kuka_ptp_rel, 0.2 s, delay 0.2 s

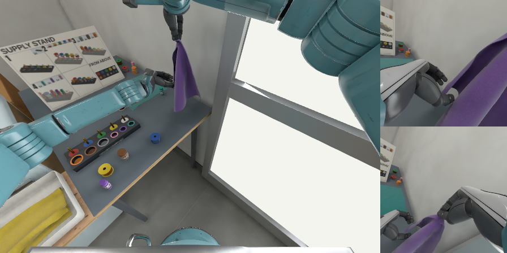R joints 116 -1 -91 64 58 -75 73, 647 48 352, 30 4 -95, 95 -5 30, 0, tips 11 50 121, 18 47 123, 2 54 125. L joints 69 33 -71 84 19 -29 126, 688 77 167, 39 -82 -41, -90 -43 0, 38, tips 15 -21 124, 21 -73 125, 4 -73 125. Torso joints 308. Base. Head 0 50. Camera 145 0 518, 64 0 -77, 0 -100 0

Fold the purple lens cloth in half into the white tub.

R: PTP_REL {A1 0.08, A2 -0.07, A3 0.05, A4 -0.18, A5 0.07, A6 0.00, A7 -0.14}
L: PTP_REL {A1 0.38, A2 -0.29, A3 -0.33, A4 -0.43, A5 0.06, A6 0.10, A7 0.19}
L: GRIP(37.7)
SET_torso({t1 -0.8})
